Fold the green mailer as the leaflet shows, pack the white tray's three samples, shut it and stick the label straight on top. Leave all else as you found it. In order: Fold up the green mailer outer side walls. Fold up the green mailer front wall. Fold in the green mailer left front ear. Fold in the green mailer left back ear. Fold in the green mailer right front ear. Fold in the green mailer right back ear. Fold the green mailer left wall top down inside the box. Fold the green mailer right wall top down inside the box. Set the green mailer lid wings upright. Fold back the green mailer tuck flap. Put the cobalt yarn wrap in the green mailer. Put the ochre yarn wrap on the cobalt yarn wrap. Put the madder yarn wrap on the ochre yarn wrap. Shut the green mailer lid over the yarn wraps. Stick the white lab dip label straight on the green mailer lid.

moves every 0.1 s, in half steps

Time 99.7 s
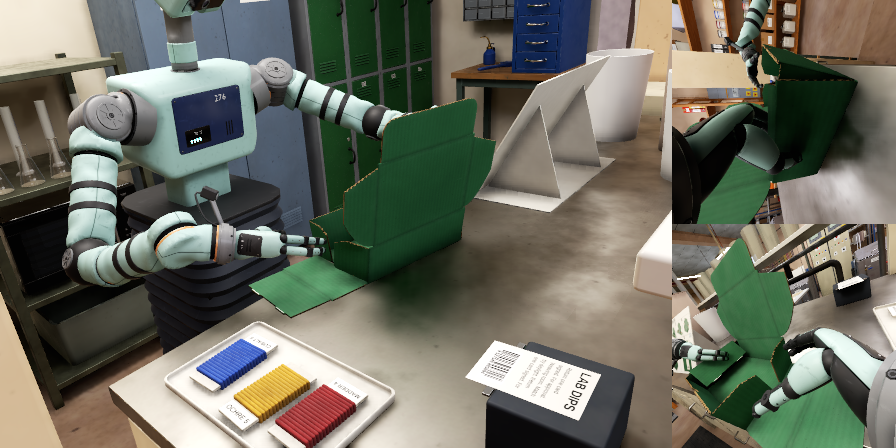C523 R477590457561532573577499436080t513492604i518588605m503587606e374601477 L541598497529575440580514558029t515476604i516432605m502437604e523576602

R517492514506486483500t500497499i500501500m500502500
R521494517506486483500t500493497i500505497m500506498
R522494519503486484500t500496499i500504498m500503499
R522496519503486484500t500492495i500510494m500509495
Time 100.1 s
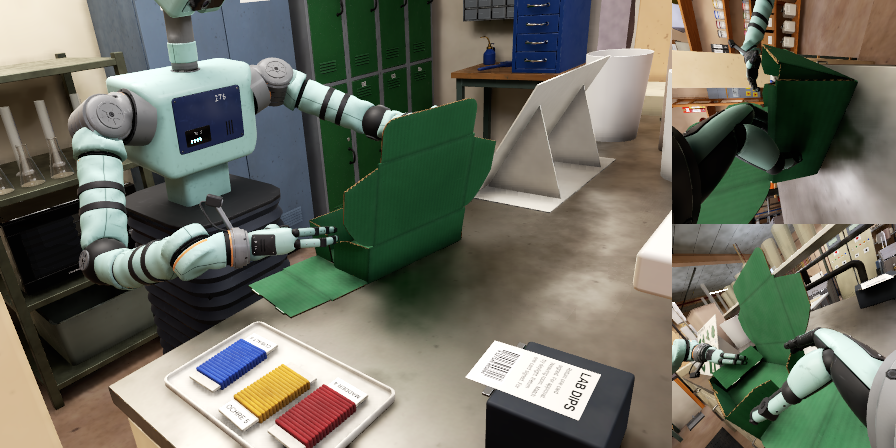C523 R481588461556522580583490445080t512486602i518590604m503593604e380603479 L541598497529575440580514558029t515476604i516432605m502436604e523576602

R522498519505486485500t500495497i500504498m500502499
R524500520505488487500t500495497i500508495m500505497
R522504521505490489500t500499500i500501499m500498501
R522512521504492493500t500498499i500509495m500503498
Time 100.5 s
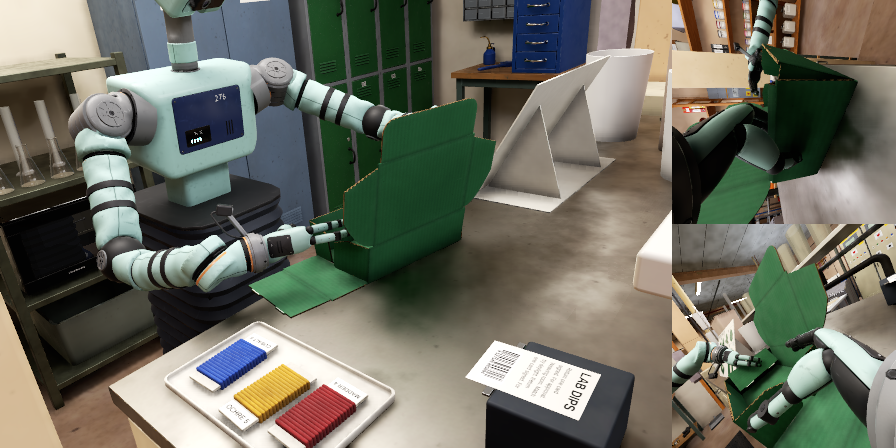C523 R486589465550513585586483452080t513481599i518592603m503596602e387604482 L541598497529575440580514558029t515476604i516432605m502436604e523576602

R520522523503496497500t500501500i500501499m500498501
R515522524504500501500t500499498i500507495m500504497
R509520524503506503500t501499499i500502498m500499500
R509516526501512504500t500497497i500509494m500505496
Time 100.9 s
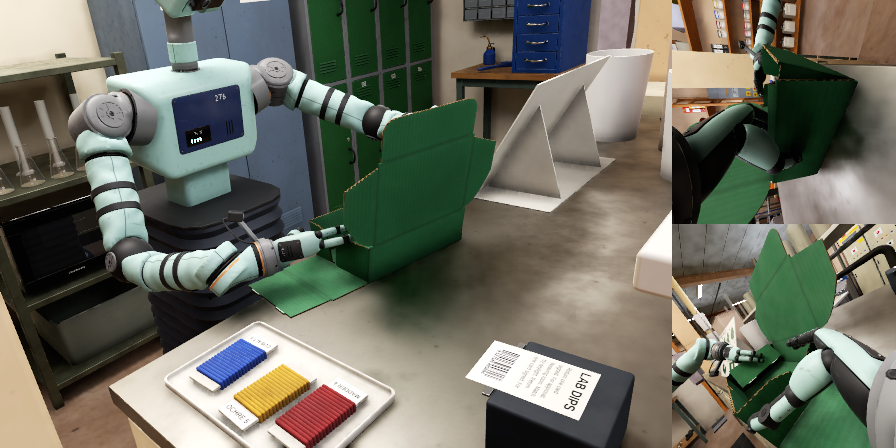C523 R488593470552512585585484450080t513480598i517595602m506600599e389607486 L541598497529575440580514558029t515476604i516432605m502437604e523576602

R509518526501514504500t499491493i500512490m498510492
R511518525503518505500t499491493i500511492m497511491
R516516522505524505500t500497498i500503497m495501499e491526543
R518514518505530505500t501499499i500503497m493501499
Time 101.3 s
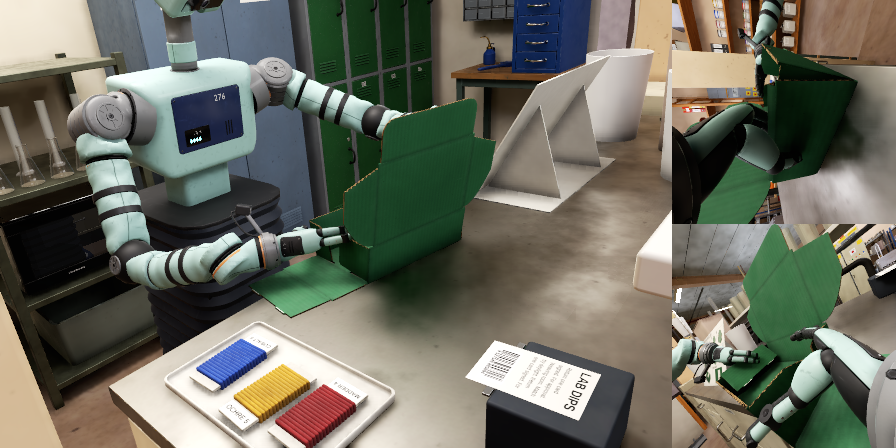C523 R491595475565513575576484437080t512472593i519604595m511610591e387612494 L541598497530575440580514558029t515476604i516432605m502436604e523576601

R517512514507530506500i499502498m491499501e486520536
R511510505507520504500m490499501e487510520
R510508500508510502500i498499501e496504509
R513510499508506502500m492495504e502504509
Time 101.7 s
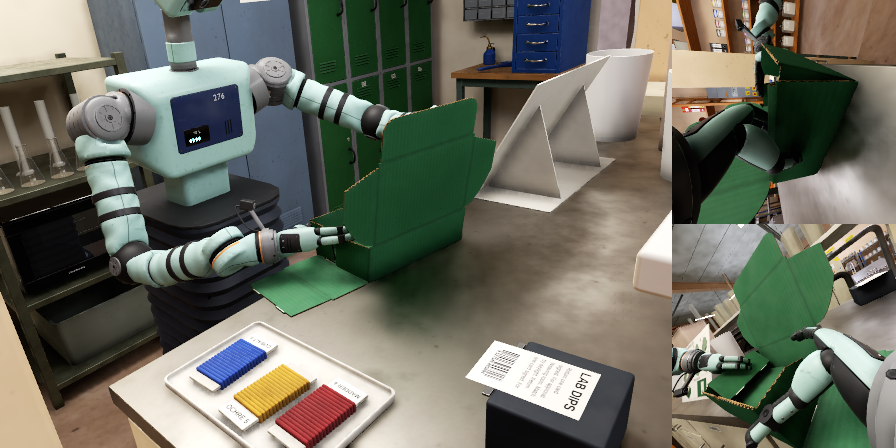C523 R492595475573513567568484429080t512471591i519605594m510611591e384614498 L541598497530575441580514558029t515476604i516432605m502437604e523576601

R513510499
R513510499507504504500m493495504
Rt500501501i499498501m493500500
Rt500505504i499496502m493499501
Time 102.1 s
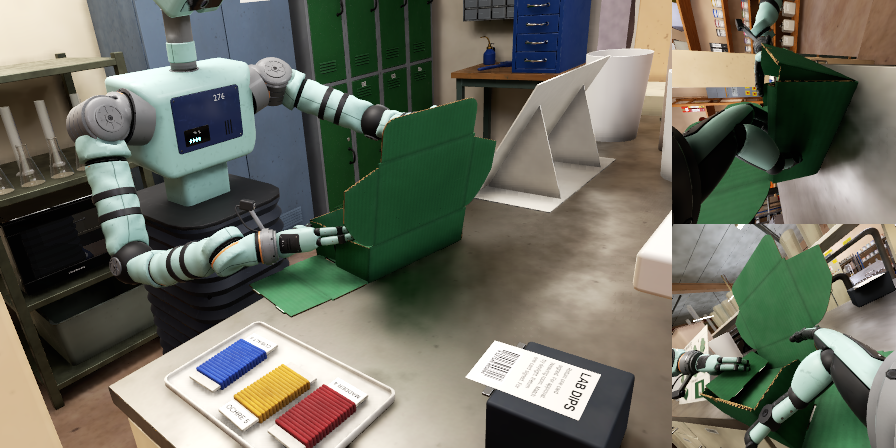C523 R492595475574513566567483428080t513471591i518602596m510609592e384614498 L541598497530575441580514558029t514476604i516432605m502437604e523576601

Ri499496502
Rm497498501 Lt503468485i501524495m501511497
R509504498506496501500t500504503i499500500m496498501 L502518500504500501500t501484495i501511499m501505499
R503496495502488498500t500502501i500504497 L500516500499500504500t499500500i500499500m500499500
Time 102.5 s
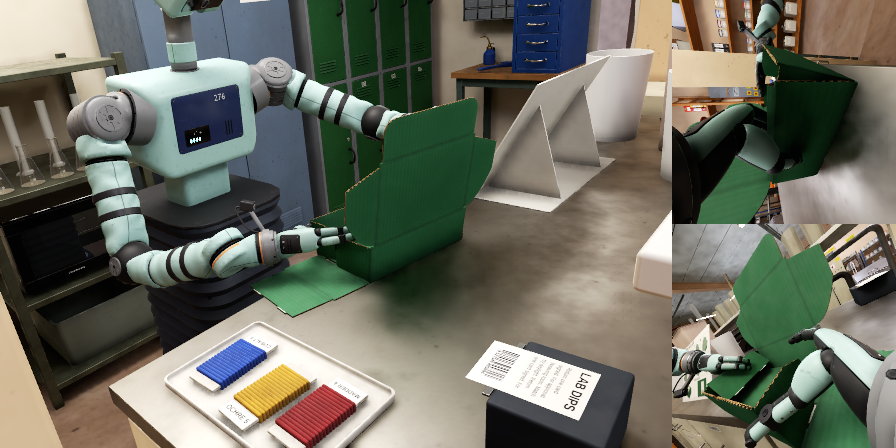C523 R492595475572513568570483430080t513472593i517599598m511608592e384614497 L541598497529575440580516558030t514477604i515432605m502437604e523577601

R495490493499482496500t500499498i500509494m492500500 L500512498497500505500t500501500
R490484492497480493500t500499499i500507495m493499501 L498508498496500507500
R485484482499480496500t500497497i500507495m496502499 L495504495494500509500t501501500i501500500m501500500
R487488477502480500500t500498499i500503498m498502500 L495502497490500510500t501502499i501499500m500498500
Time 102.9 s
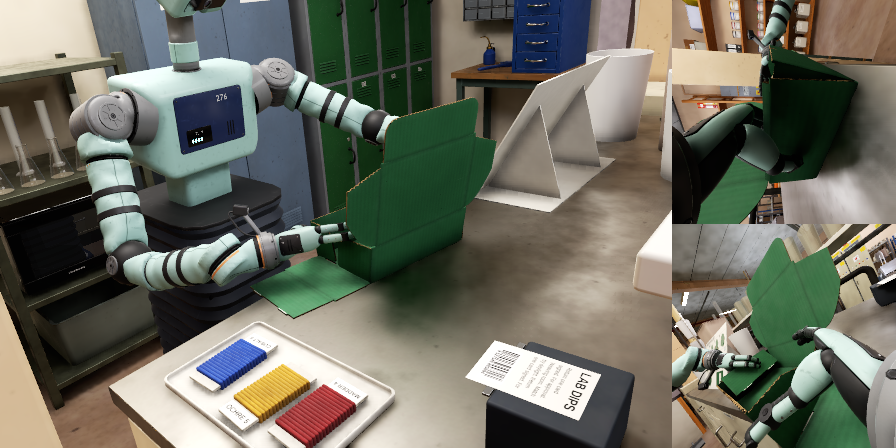C523 R490593472561512578579480442080t513470591i518608592m504608592e385611491 L541599496523573436578525557036t513480604i515429605m502435604e522579602

R489492475502480502500t500498497i500503497m500503498 L494498499487500513500t501509500i502494501m501493501
R490490473502480502500t500499499 L494496499487500513500t500510500i502496501
R492492482502486500500t500499499 L494494499495504505500t500514500i503492500m501492501
R495496493500494500500 L497488497506512491500t499507500m501497500
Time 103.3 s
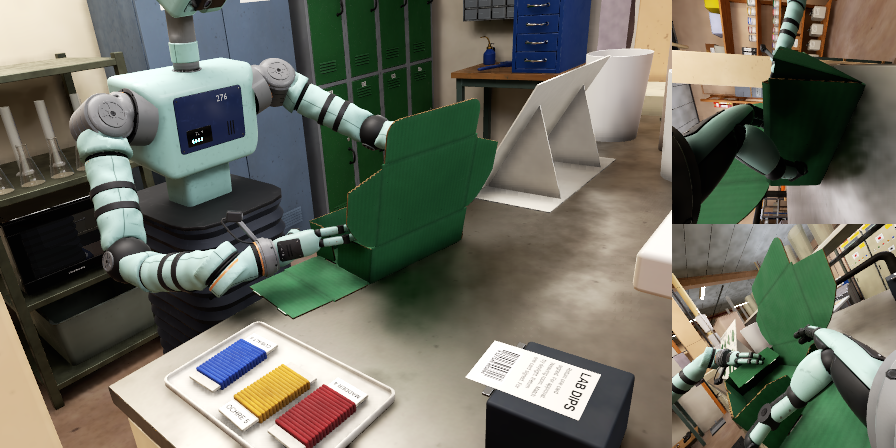C523 R488591468551511585585481451080t513469589i518610589m504611591e388606484 L540598495517570431578533553055t513492604i517422605m503427605e520582602

L497488497512516484500t499505500i502492499m501497500
Ri500500501m500499501 L497488497514518485500m501500500
R498504508502502502500 L498490498511512488500i501497500m500501500
R501514515505504507500t500501501i500499501 L498494500503504495500
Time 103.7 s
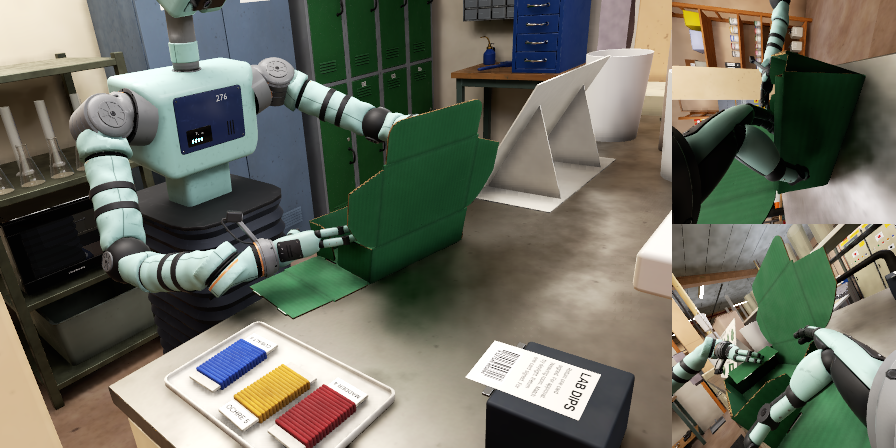C523 R488592468551512585585483451080t513469589i518610590m504610591e388606484 L540596494518574435586521547062t513495604i519415605m504426605e522576597

R504516521505506507500 Lt500499500i500501501
R505516526503510507500 Li500502501
R509514526503516505500 Li500503501
R511514523503522503500t500499499i500501499m496500500 Li500503500
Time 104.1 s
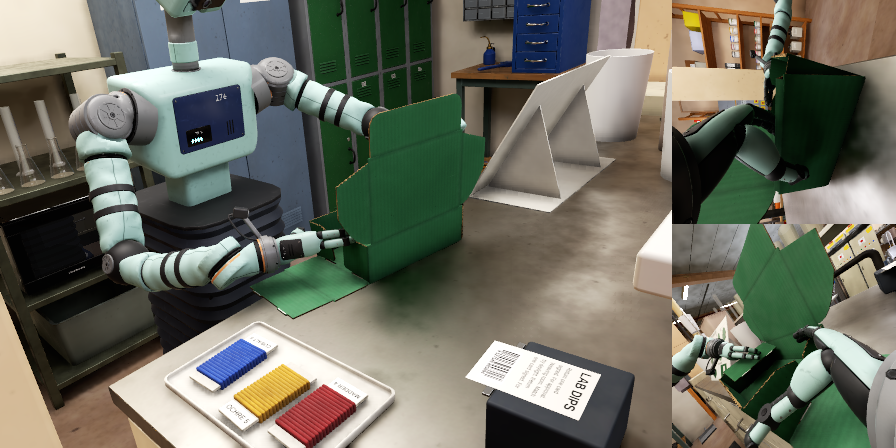C523 R490595473559512580580486442080t513470590i518609591m508610591e385609488 L539596495518573434586521546060t513494604i518417605m503427605e522576597

R516512522503528503500 Li500503500
R518508518503534503500t500500501i499499501m493499501 Li500503500
R512504511504526501500t500502502m494499501 Li500503500
R505504503504514501500t500509506i499494504m494495502 Li500503500
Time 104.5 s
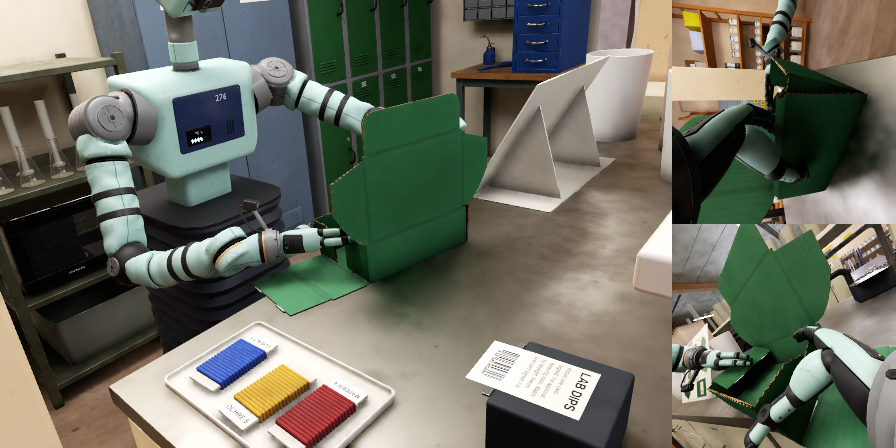C523 R493596476574512566568485428080t513470590i519608591m509610591e383614496 L540596495518574435586521547058t513494604i518420605m503427605e522576597

R503504497t500520511i499487507m495491504
R503504497503504503500t501527514i499482508m495489505 Lt500496500i500503500m500501500
Rt500519510i499489505m495493504 Lt500491500i500505501m500503500
Rt500511505i499496502 Lt501490500
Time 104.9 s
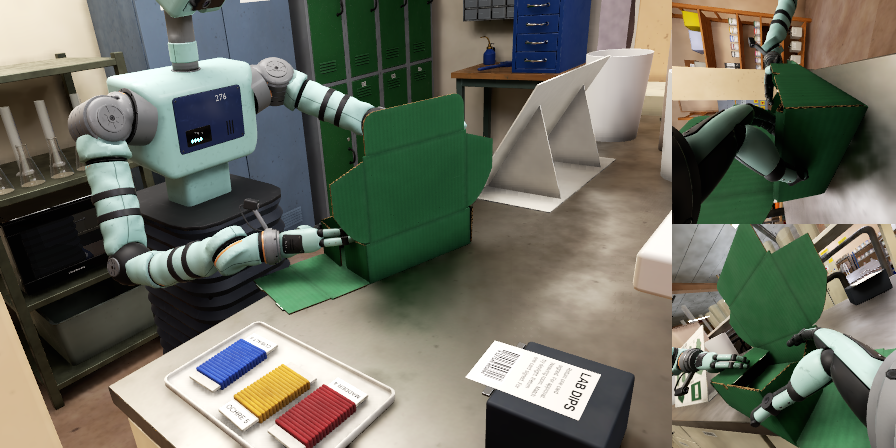C523 R494596475575513565566485426080t513486600i518592599m509602595e383614497 L540596495518574435586521547056t511494604i518423605m503428605e522576597

R504504501t500504501i500503500 Lt502488500i500505501m500503500
Rt500499499i500505499m494498502 Lt502487500i500505501
Rm494498503 Li500505500m500502500
Rt500501501i500500501m494495504 Lt502488499i500505500m500502500
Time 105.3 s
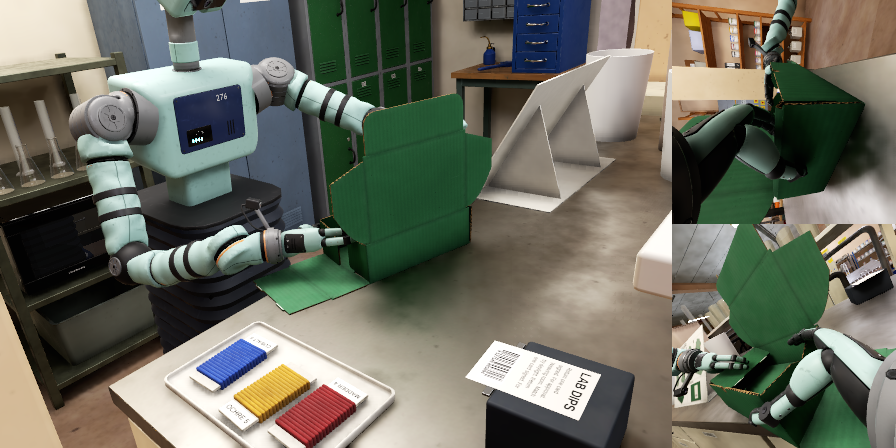C523 R494596475575513564566485426080t513484599i518596599m509603596e383614497 L540596495518574435586521547049t512491605i518426606m503431605e522576597

Rt500505502i500497502m494493504 Lt501492500i500502500m500501500
R497504497504500501500t500504502 L499500496494498507500t500497500i500499500
Rt500502500i499500500m494495503 L506502493488496516500t500499500i500499500
Rt499499500i500502499 L510502494486496519500t500501500i500499500m500499500
